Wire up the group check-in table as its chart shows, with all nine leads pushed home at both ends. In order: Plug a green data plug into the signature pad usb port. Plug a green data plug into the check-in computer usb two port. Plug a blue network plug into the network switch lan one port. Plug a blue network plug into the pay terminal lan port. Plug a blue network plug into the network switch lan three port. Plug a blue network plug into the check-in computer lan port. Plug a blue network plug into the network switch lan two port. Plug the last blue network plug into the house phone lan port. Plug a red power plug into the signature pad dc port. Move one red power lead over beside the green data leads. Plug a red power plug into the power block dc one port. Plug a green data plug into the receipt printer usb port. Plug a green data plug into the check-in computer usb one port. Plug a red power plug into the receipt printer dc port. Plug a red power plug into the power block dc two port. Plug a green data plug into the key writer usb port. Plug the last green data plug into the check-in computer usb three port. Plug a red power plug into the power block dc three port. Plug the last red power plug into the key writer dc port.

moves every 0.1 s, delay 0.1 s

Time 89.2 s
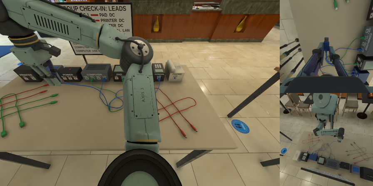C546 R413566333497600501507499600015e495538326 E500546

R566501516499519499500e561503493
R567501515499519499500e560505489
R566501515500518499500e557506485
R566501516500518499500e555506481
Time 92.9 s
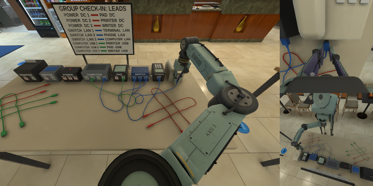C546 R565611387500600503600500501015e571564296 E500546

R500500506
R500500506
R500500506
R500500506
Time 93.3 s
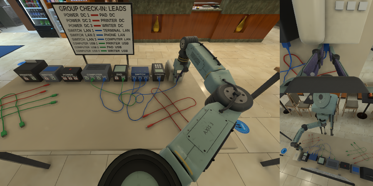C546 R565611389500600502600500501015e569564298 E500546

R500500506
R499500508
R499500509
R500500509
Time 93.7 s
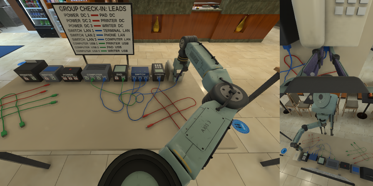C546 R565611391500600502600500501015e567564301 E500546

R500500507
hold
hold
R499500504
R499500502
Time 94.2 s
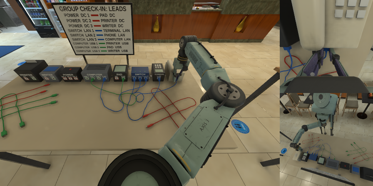C546 R565611391500600501600500501015e567564302 E500546

hold
hold
R500500500500500500500
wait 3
R500500500500500500516
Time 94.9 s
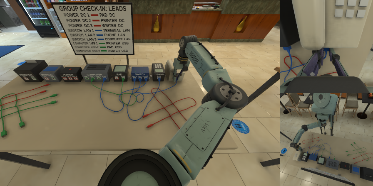C546 R565611391500600502600500501015e568564301 E500546

hold
hold
hold
hold
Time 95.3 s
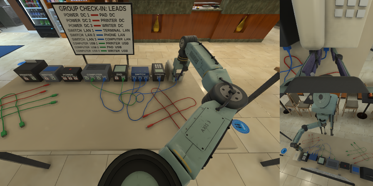C546 R565611391500600502600500501031e568564301 E500546

hold
R500498499
R500488490499500500500
R499479478498498500500
R499483464499486500500
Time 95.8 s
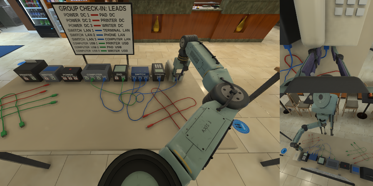C546 R565608389500600501600500501031e568563299 E500546

R497493454499472500500e526498459
R496500454499462500500e524502459
R494501460499458500500e518502465
R493502463498456501500e513493467
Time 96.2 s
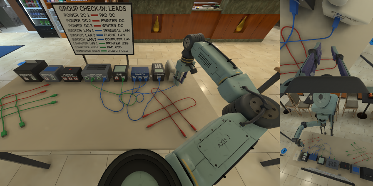C546 R564604372501600501593498538031e578562284 E500546

R493501464498456501500e511494468
R494501462499455500500e511503469
R494502463499455500500e509499469
R494502463499455500500e507493466
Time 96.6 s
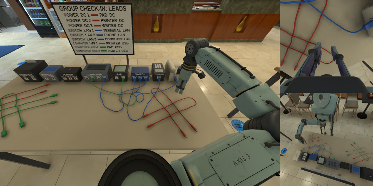C546 R560604353501600501542498591031e584560265 E500546

R494502463499455501500e506499469
R494502463499455501500e506503467
R494502463499455500500e503496467
R493501462499455500500e502500468
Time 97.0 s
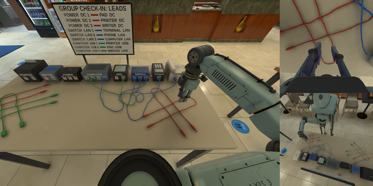C546 R558605339500600501484499599031e586560254 E500546

R493501462499455500500e502507469
R495501463499456500500e499499467
R494502463499456500500e498501467
R493501463499456500500e496499465
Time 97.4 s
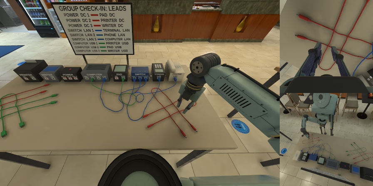C546 R555606322501600501425500566031e586560239 E500546

R494501465499457500500e495500466
R495501466499459500500e496510470
R495502469499462500500e498520475
R496501476499470500500e498517482
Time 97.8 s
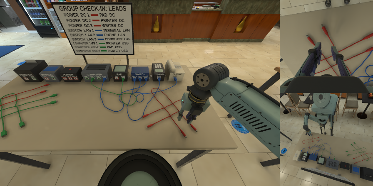C546 R552606307501600501400501506031e585562224 E500546

R497501483499479500500e498512488
R499501491499490501500
R500500497499497501500
hold
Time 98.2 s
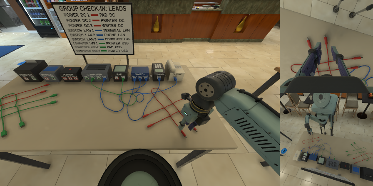C546 R550606299500600501404501473031e584568217 E500546

R500500501
hold
hold
R500514499
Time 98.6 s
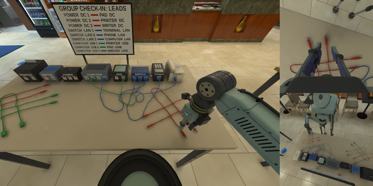C546 R550606299500600501404500473031e584568217 E500546

R500528499e500515495
R501529499e499514496
R500521499e499510497
R500511500
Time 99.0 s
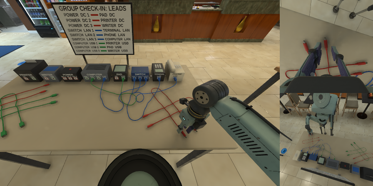C546 R550617298500600500404500473031e584574216 E500546

R500503500
hold
R500501500500501500469
hold
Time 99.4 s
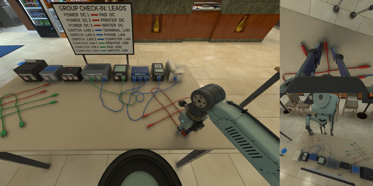C546 R550618298500600501404500473031e584574216 E500546

hold
hold
R500500500
hold
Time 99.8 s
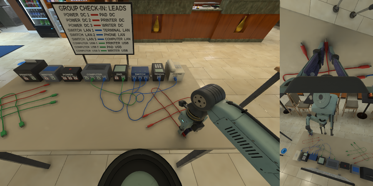C546 R550618298500600500403500474010e584574216 E500546

hold
hold
hold
hold
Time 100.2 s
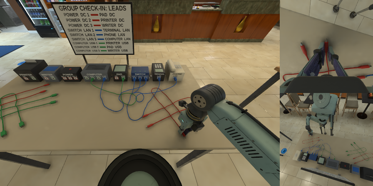C546 R550618298500600501403500474009e584574216 E500546

R500483500498500499500
R500465500497500499500
R498451501498502499500e500467511
R495442503499505500500e497459512
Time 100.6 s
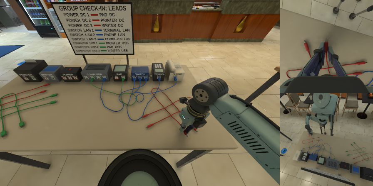C546 R550610298501600498403500474009e584569218 E500546

R487438509500513500500e495453518
R478444516500522501500e491448522
R469450522500531501500e488447530
R464458526500537501500e492464542
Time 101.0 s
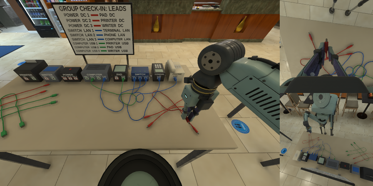C546 R545585302501600498400501494009e582549225 E500546

R460472529500541501500e498483553
R459488530501542501500e499495556
R458496530501544500500e497499558
R458499529501543500500e494502557
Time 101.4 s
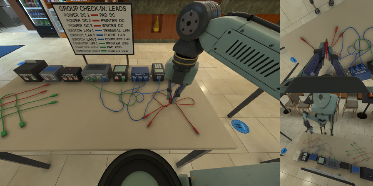C546 R528572315499600498414500551009e580539247 E500546

R458500530501543501500e487493549
R458501531501543501500e481487543
R459500530501543500500e480491543
R459500529501543500500e480499546
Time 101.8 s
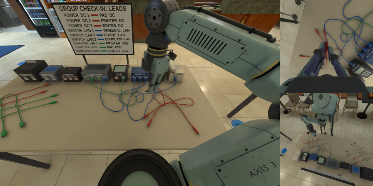C546 R510572328498600498463501593009e574535269 E500546

R458501530501544501500e477503548
R459504530501543501500e475506546
R459511530501543500500e474509544
R460519529501542500500e472507539
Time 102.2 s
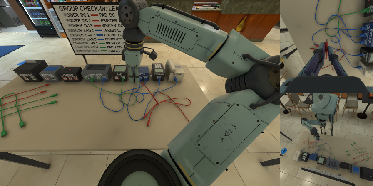C546 R489573343498600500536501593009e560536296 E500546

R460529530501542501500e472511537
R460536530502542501500e472519537
R460541530502543500500e469520535
R461542530501541500500e467514530
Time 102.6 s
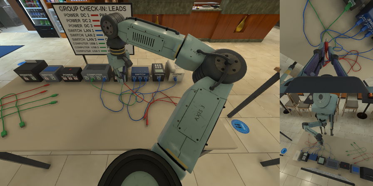C546 R473585355499600501580500560009e550541309 E500546

R465542533501536501500e467511525
R471542538501531501500e468514523
R483536542501519501500e473517519
R493528543502508501500
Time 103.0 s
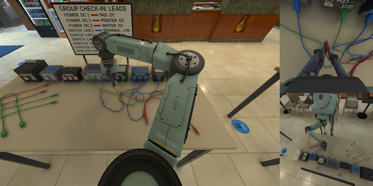C546 R458603369500600501600499509009e535547321 E500546

R499517536
R501508527501501500500
R502503515
hold
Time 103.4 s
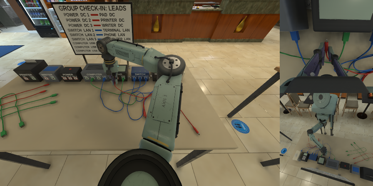C546 R456611385500600502600500501009e526553327 E500546

hold
hold
hold
R501500501
R501500503500499500500
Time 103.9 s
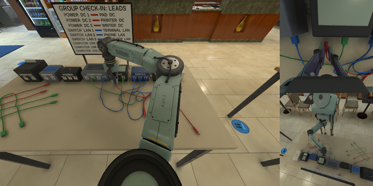C546 R456611386500600503600500501009e526553327 E500546

R500500505
R500500506
R500500505
R500500505
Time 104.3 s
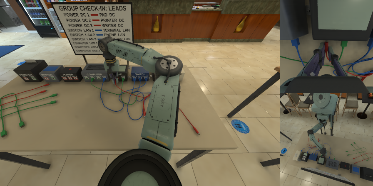C546 R457611388500600502600500502009e525554328 E500546

R500500505
R500500505
R500499506
R500499507
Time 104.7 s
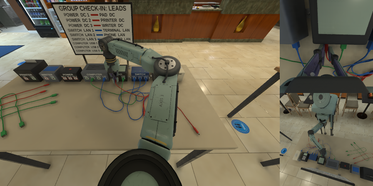C546 R457611390500600502600500502009e523555328 E500546

R500499508e497497500
R499500509
R499500509
hold
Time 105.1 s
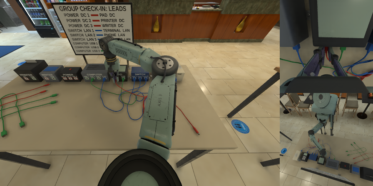C546 R457611391501600501600499502009e522555329 E500546

R500500504
R500500502
R500500500
hold
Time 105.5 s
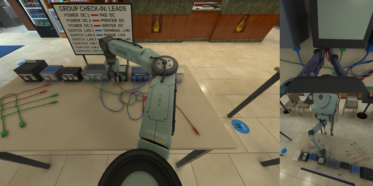C546 R457611391500600502600500502009e523554328 E500546

hold
R500499500500500500510
R500499500500500500509
hold
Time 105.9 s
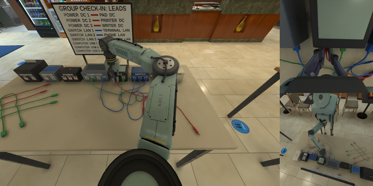C546 R457611391500600502600500502010e523554328 E500546

hold
R500497498
R500486489499500500500
R504479479498496500500
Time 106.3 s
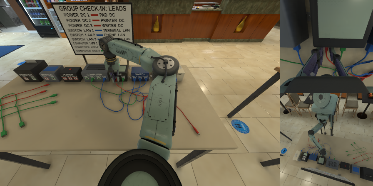C546 R457611391500600502600500502019e523554328 E500546

R516484471498486500500e526489488
R529493470499476500500e538493483
R539498477499466500500e541501482
R544501485499460499500e539507482
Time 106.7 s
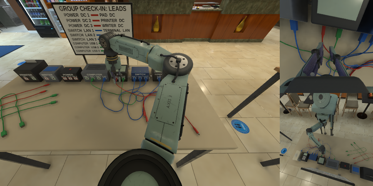C546 R463604379500600501598500521019e534550323 E500546

R546502489499458499500e537510482
R546502490499459500500e536511480
R546502490499459499500e533511479
R546502489499459499500e531511478
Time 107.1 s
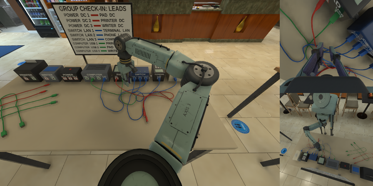C546 R483605374499600501567500574019e551554314 E500546

R546501489499459499500e530511476
R545501490499459499500e527510476
R545501490499458499500e526512475
R545501490500459500500e524512475
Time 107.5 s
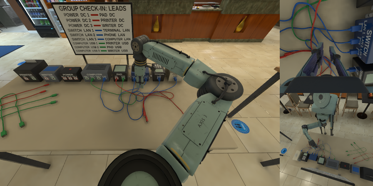C546 R503605369500600500510500600019e564558303 E500546

R546502490500458500500e523502470
R545502490499459499500e519494470
R545501489499459499500e517501473
R546501489500458499500e517508473
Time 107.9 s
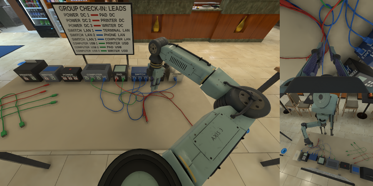C546 R525606363500600500443500582019e576561288 E500546

R546501490500458499500e514497471
R544501490500459499500e512494471
R540500491500463500500e510502477
R536501492499468500500e508507483
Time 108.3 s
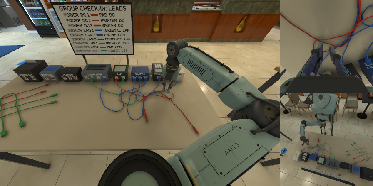C546 R543606359500600501408500540019e580560278 E500546

R527501494499475499500e506507487
R517501496500483499500e504505491
R508500498500492500500e502502495
hold
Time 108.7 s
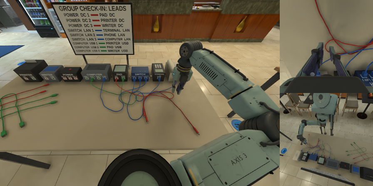C546 R556606356500600500400500500019e583564271 E500546

hold
hold
hold
R499508507500505499500
R499516512500509499500
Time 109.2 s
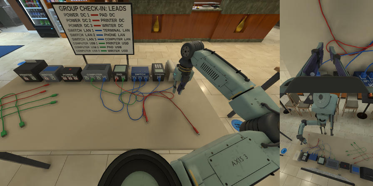C546 R556607356500600500400500501019e583564273 E500546

R499522509500507500500
R499523505500504500500
R499519502e501508500
R500514501e501503498
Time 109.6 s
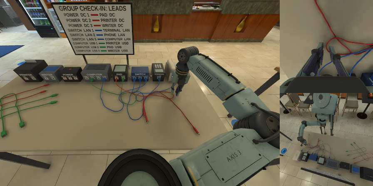C546 R555616360500600500401500510019e583568275 E500546

R501507499
hold
hold
R499500500500500500481
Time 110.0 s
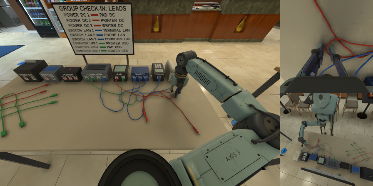C546 R555618360500600500401500510019e583568274 E500546

hold
hold
hold
hold
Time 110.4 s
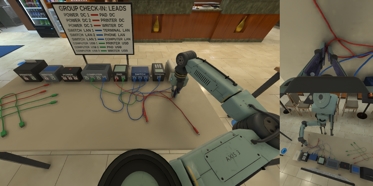C546 R555619360500600500401500510004e583569274 E500546

hold
hold
hold
hold
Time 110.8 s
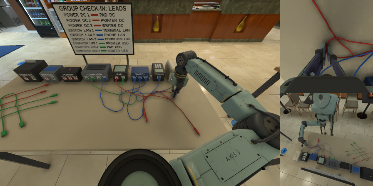C546 R555618360500600500401500510003e583569274 E500546

hold
R501484500
R501467499
R504457496500503500500e498479497
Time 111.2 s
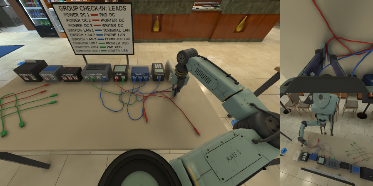C546 R555614359500600500401500510003e583567274 E500546

R509456492500507500500e498473492
R515457487500512501500e498464483
R519459483500516501500e498466479
R521461481500518500500e498473479
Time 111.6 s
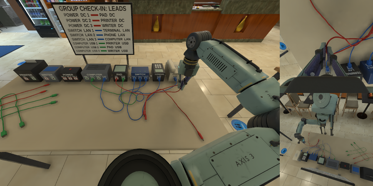C546 R561593354500600501404500527003e582552268 E500546

R522462480500518500500e498478480
R522462480500518500500e497480481
R522462481502518500500e497481480
R522461482505517501500e498485475
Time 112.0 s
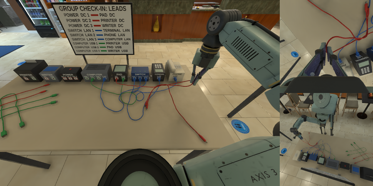C546 R571576345500600502415499552003e581543259 E500546

R521460481508517502500
R520459483511516503500
R517458486511514503500
R515456488512512502500e500498484
